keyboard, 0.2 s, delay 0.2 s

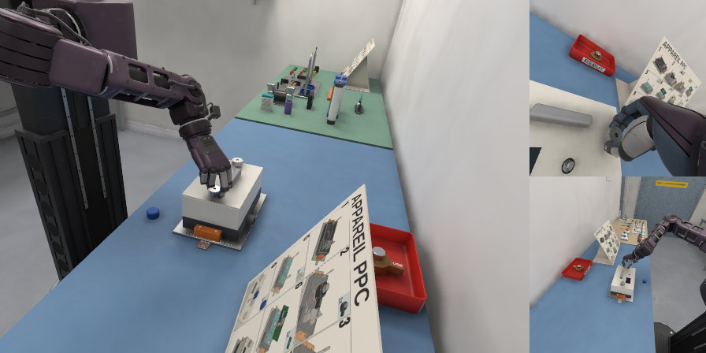R -62 382 579, 0 100 0, 71 0 -70, 17, tips 13 23 105, 20 52 105, 5 54 105, -9 36 47, -18 35 43. Base. Camera 1358, 6 50 86, 99 -11 0

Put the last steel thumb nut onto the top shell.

> a1 r2 s1 q1 z5 thumb 0 -8 1 index 0 5 0 middle 0 6 1
